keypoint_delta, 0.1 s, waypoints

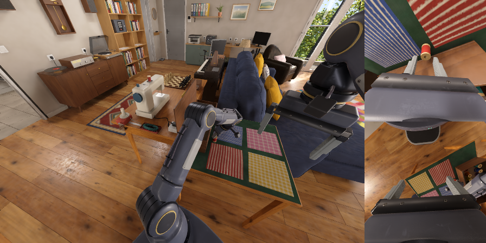R 274 248 212, 0 100 0, -72 0 69, 110. L 236 623 583, -20 94 27, -81 0 -59, 42. Base. Head 44 40. Camera 685, 0 65 76, 100 0 0

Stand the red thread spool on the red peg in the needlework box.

R500500500 L499527500500500500500499500
